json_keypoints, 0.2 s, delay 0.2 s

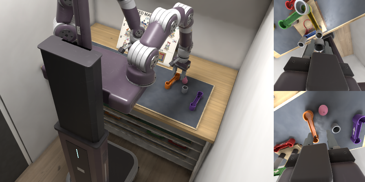R 474 -264 98, -1 0 -100, -21 -98 0, 48. L 273 -61 237, 0 0 -100, -63 -78 0, 33. Base. Camera -679 -491 1111, 64 27 -72, 45 -89 6
{"right": {"points": [474.9, -263.8, 217.6, 481.0, -230.6, 97.5, 466.7, -296.9, 97.6]}, "left": {"points": [272.3, -61.0, 357.1, 255.9, -81.1, 237.0, 289.2, -39.9, 237.2]}, "base": [0.0, 0.0, 0.000]}

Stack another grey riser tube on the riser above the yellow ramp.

{"right": {"points": [474.9, -263.7, 217.6, 481.0, -230.5, 97.5, 466.6, -296.8, 97.6]}, "left": {"points": [274.2, -59.6, 335.4, 261.1, -75.7, 215.3, 287.9, -42.5, 215.5]}, "base": [-0.1, 0.0, 0.000]}
